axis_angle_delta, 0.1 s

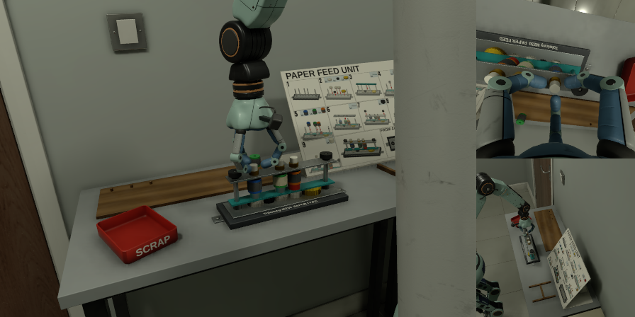R 402 126 102, -1 0 -100, 38 93 -1, 31, tips 0 -24 133, 20 11 133, -20 12 133. Base. Camera -199 371 357, 89 -31 -34, -36 -93 -7

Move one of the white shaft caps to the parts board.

position: 0.0 0.0 -0.3; rotation: 0.51 -0.79 -0.33 0.1; gripper: 3.1; thumb: 0.0 0.0 0.0; index: 0.0 0.0 0.0; middle: 0.0 0.0 0.0
base: 0.0 0.0 0.0
